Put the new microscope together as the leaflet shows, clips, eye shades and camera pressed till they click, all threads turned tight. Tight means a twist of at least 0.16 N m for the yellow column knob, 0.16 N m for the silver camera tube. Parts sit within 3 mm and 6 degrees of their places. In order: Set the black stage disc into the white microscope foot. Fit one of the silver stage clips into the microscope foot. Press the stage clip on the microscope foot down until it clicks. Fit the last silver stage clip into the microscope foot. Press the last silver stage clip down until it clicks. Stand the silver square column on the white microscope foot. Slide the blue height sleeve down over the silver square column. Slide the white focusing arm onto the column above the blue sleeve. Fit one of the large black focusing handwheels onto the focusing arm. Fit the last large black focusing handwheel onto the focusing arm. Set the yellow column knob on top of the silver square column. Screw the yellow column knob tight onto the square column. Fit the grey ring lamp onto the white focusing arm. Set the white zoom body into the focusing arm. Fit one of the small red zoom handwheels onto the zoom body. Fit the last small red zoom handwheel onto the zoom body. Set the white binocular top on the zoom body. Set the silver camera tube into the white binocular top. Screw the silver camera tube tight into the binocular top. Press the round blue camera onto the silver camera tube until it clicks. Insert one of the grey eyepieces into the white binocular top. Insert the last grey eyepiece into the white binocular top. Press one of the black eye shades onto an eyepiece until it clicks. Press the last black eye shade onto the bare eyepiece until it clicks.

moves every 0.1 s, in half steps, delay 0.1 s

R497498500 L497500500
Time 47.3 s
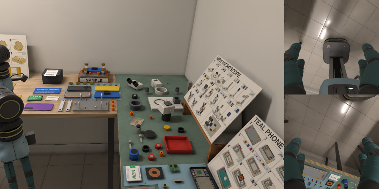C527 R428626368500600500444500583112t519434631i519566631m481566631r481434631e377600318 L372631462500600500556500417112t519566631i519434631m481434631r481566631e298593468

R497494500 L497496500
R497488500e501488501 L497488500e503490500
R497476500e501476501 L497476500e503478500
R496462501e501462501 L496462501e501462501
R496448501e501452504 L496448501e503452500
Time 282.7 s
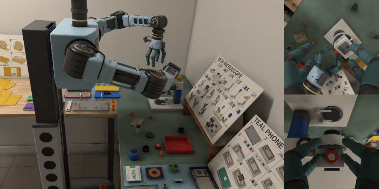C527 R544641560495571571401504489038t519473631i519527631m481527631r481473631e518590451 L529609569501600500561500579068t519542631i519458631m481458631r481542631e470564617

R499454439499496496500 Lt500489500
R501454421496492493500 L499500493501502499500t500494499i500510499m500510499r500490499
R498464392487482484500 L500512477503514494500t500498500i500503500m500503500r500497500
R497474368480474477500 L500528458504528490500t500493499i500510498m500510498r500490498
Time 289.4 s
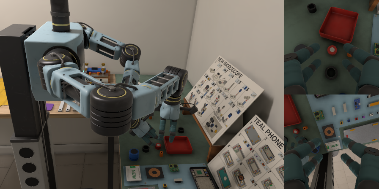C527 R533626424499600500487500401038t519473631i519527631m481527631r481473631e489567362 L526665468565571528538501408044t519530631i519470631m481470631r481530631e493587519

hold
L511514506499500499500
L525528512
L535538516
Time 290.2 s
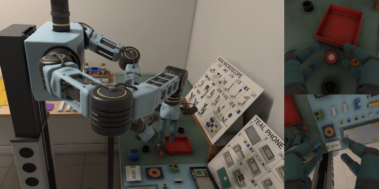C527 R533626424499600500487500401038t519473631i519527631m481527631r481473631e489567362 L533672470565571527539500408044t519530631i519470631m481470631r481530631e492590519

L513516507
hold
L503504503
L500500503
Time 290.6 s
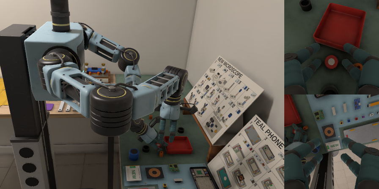C527 R533626424499600500487500401038t519473631i519527631m481527631r481473631e489567362 L536675471565571527538500408044t519530631i519470631m481470631r481530631e492592519

hold
hold
Lt500487500i500509500m500509500r500490500
hold
Li500509500m500509500r500490500
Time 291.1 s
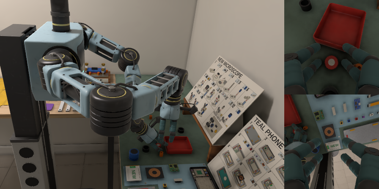C527 R533626424499600500487500401038t519473631i519527631m481527631r481473631e489567362 L536675471565571527538500408035t519525631i519473631m481473631r481527631e492592519

Li500508500m500508500r500492500
Lr500495500
Lm500506500r500495499
Lm500509499r500492498
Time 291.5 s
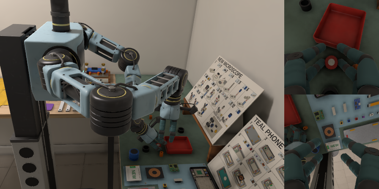C527 R533626424499600500487500401038t519473631i519527631m481527631r481473631e489567362 L536675471565571527538500408019t519517631i519482631m481480632r481520632e492592519

Lm500511498r500490497
Lm500512498r500487497
Lm500514496r500486496
Lm500514495
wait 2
L499474501
L500448503499500499500
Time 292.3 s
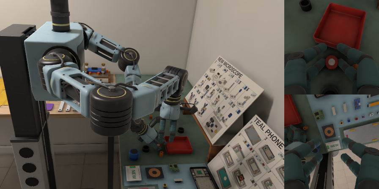C527 R533626424499600500487500401038t519473631i519527631m481527631r481473631e489567362 L536675471565571527538500408018t519517631i519483631m481481632r481519632e492592519

L510420507494500497500
L523402514489498497500
L539382523480496497500
L552364530475494497500
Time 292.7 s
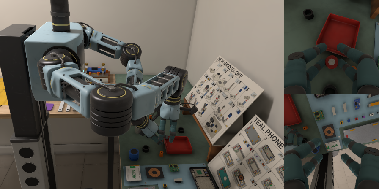C527 R533626424499600500487500401038t519473631i519527631m481527631r481473631e489567362 L537665472566571525538497408018t519517631i519483631m481481632r481519632e494585523

L559352534466492497500
L560348542462490498500
L560354561458488497500
L556368585455488500500
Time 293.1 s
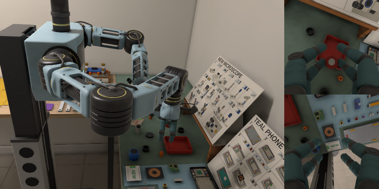C527 R533626424499600500487500401038t519473631i519527631m481527631r481473631e489567362 L546643477566573516542481411018t519517631i519483631m481481632r481519632e496573538

L547394616452488500500
L536424642449488502500
L524452661448486504500e407494665
L517474671446486505500e388504655
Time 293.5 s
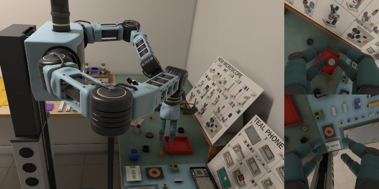C527 R533626424499600500487500401038t519473631i519527631m481527631r481473631e489567362 L554625492566576501547460422018t519517631i519483631m481481632r481519632e489566561

L511488674445484507500
L508494674445484509500
L506496674445484512500
L507498675446486514500
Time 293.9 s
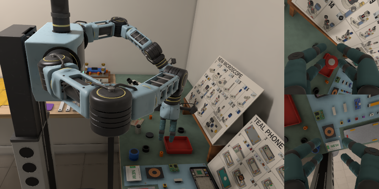C527 R533626424499600500487500401038t519473631i519527631m481527631r481473631e488567362 L556622519563576483555441441018t519517631i519483631m481481632r481519632e471567585

L507498675446486517500
L510498675448486518500e433514532
L508498674449486519500e459512518
L510498673452486519500
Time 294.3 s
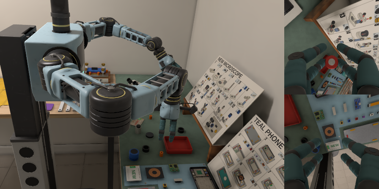C527 R533626425499600500487500401038t519473631i519527631m481527631r481473631e489567362 L557622550558573463566432468018t519517631i519483631m481481632r481519632e453571595

L508498671455488519500
L504500670456490521500
L490512664459492521500
L470532652462492521500
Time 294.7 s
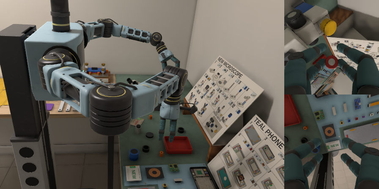C527 R533626425499600500487500401038t519473631i519527631m481527631r481473631e489567362 L558622574553569451574434487018t519517631i519483631m481481632r481519632e453573594

L444558620467492518500
L421578586472494517500
L415584550479496515500
L422576526484498513500
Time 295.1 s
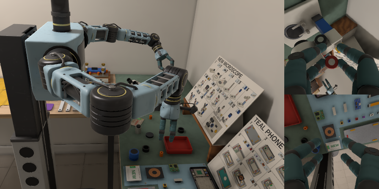C527 R533626425499600500487500401038t519473631i519527631m481527631r481473631e489567362 L552630596548563439581441503018t519517631i519483631m481481632r481519632e460579591

L448554495491498508500
L469530474
L486512469
L493502479499500501500
